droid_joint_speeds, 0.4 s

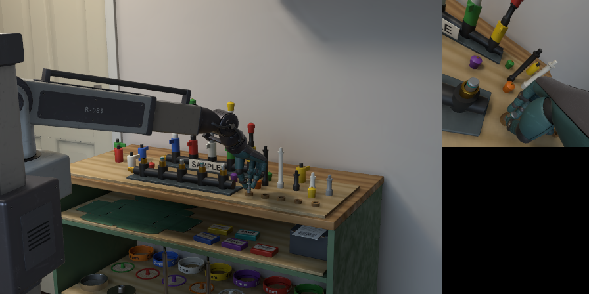R joints 34 78 123 4 -41 -7, 640 -375 883, 0 0 -100, 87 -50 0, 5, tips 15 37 121, 23 58 122, 6 56 123, -8 30 73, -17 31 64. Torso joints 711. Base. Camera -946 -863 1384, 92 33 -23, 34 -94 -1

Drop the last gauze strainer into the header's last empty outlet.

[0.00, 0.01, -0.002, 0.00, -0.01, 0.00, 1.00, 0.000, 0.004, -0.002, -0.001, -0.003, -0.002, 0.001, -0.004, 0.000, 0.001, -0.003, -0.010, 0.001, 0.000, -0.009, 0.000, 0.000, 0.000, 0.000]
